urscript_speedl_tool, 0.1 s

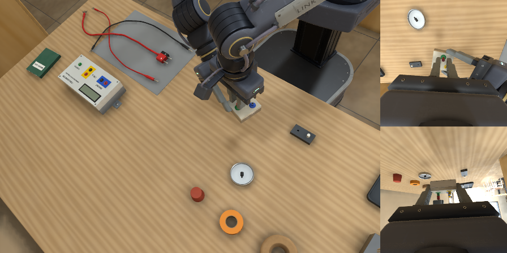R 8 633 374, 40 66 -63, 84 0 54, 60. L 5 597 351, 0 100 0, -63 0 77, 15. Camera 1519, -16 89 43, 98 17 0

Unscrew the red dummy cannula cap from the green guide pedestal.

speedl(in_tool([0.000, 0.000, 0.000, 0.00, 0.00, 0.00]), a=5) # right
rq_move(139) # right
speedl(in_tool([0.001, -0.001, 0.023, 0.00, 0.00, 0.00]), a=5) # left
rq_move(223) # left
